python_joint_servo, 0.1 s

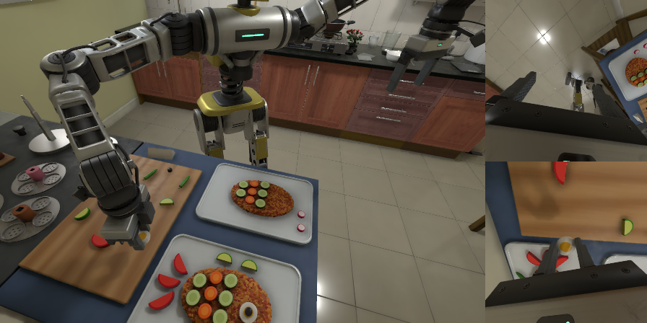R joints 75 65 -88 78 -94 78 -54, 466 -442 884, 0 0 -100, -92 39 0, 34. L joints -32 132 35 95 124 -83 27, 439 321 1122, 0 0 -100, 0 -100 0, 110. Torso joints 434. Base. Camera 776 -356 1357, -65 34 -68, 42 90 5
right.servo_j([1.318, 1.141, -1.532, 1.361, -1.637, 1.363, -0.943])
right.gripper.move(0.034)
left.servo_j([-0.563, 2.307, 0.608, 1.653, 2.170, -1.445, 0.464])
left.gripper.move(0.110)
torso.move(0.434)
base.move(0.000, 0.000, 0.000)

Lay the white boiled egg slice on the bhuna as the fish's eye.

right.servo_j([1.333, 1.094, -1.545, 1.474, -1.661, 1.377, -0.781])
right.gripper.move(0.033)
left.servo_j([-0.560, 2.308, 0.609, 1.651, 2.172, -1.448, 0.463])
torso.move(0.433)
